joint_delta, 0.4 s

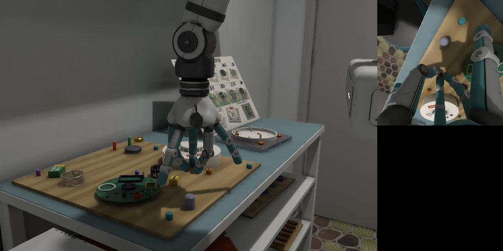R joints -2 29 131 2 20 31, 443 19 74, 0 1 -100, 87 -50 -1, 9, tips 0 -12 146, 100 -32 140, 8 11 146, -7 10 147, -97 -31 141. Torso joints 753. Base. Camera 187 655 326, 38 -90 -23, -92 -39 0

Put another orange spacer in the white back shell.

R650495507486495253491t500507496i501500500m497496497r505494496l504501502 B500500500
